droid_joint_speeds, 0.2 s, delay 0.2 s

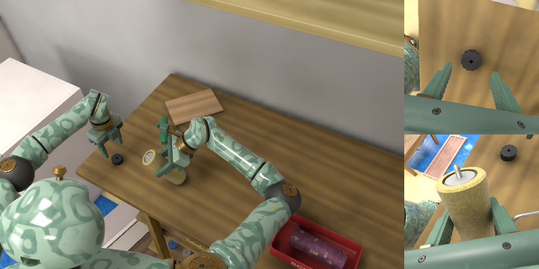R joints 84 49 -64 99 -93 81 -71, 555 -127 876, -1 72 -69, 100 1 -1, 52. L joints 111 0 -95 43 -119 108 61, 666 35 857, 1 2 -100, 79 -62 0, 59. Torso joints 173. Base. Camera -103 -260 1778, 65 -1 -76, -8 -99 -6

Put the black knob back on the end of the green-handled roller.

[0.00, 0.01, 0.00, 0.00, 0.00, 0.00, 0.00, 0.61, -0.25, -0.07, -0.02, -0.17, -0.01, -0.21, 0.01, 0.46, 0.000, 0.000, 0.000, 0.00]
